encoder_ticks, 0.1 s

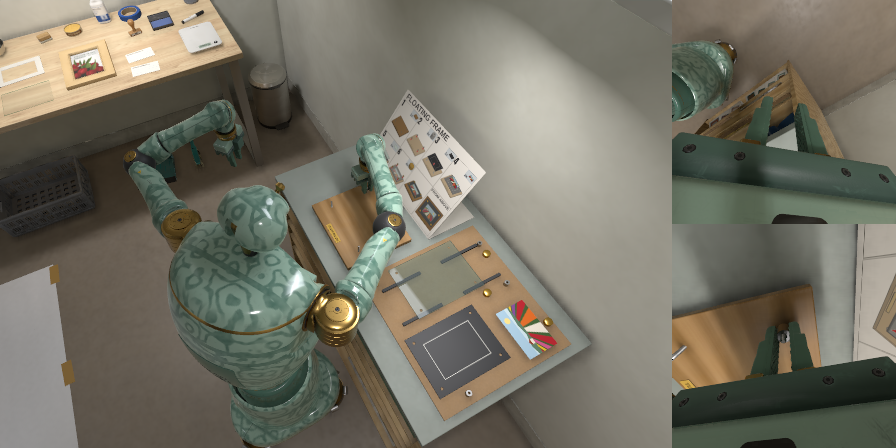R joints 96 2 -75 48 117 -119 28, 629 -40 43, -2 1 -100, 84 -54 -2, 14. L joints 97 74 -69 110 142 -132 5, 452 389 125, 1 0 -100, 98 18 1, 28. Torso joints 239. Base. Camera -185 -437 1201, 46 30 -84, 52 -85 -2
3135,2069,1193,2596,3374,692,2362,14,3153,2887,1259,3305,3667,546,2109,28,239,0,0,2048

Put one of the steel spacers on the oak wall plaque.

3130,2067,1193,2592,3366,699,2355,0,3153,2887,1259,3305,3667,547,2109,28,239,0,0,2048
